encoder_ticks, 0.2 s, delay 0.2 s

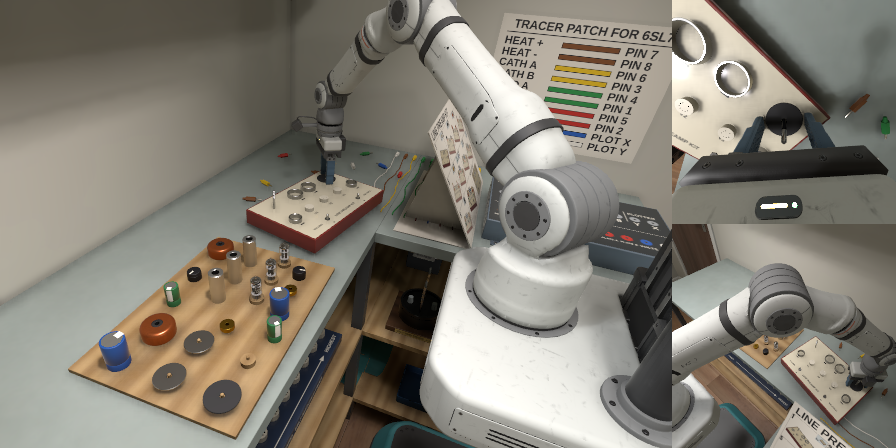R joints 40 54 77 0 49 -75, 560 -414 58, 0 1 -100, 58 -81 -1, 58. Torso joints 521. Base. Camera 173 557 537, 29 -80 -52, -93 -37 6
2500,2663,2922,2049,2611,1190,58,521,0,0,2048

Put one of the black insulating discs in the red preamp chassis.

2500,2656,2923,2050,2617,1190,64,521,0,0,2048
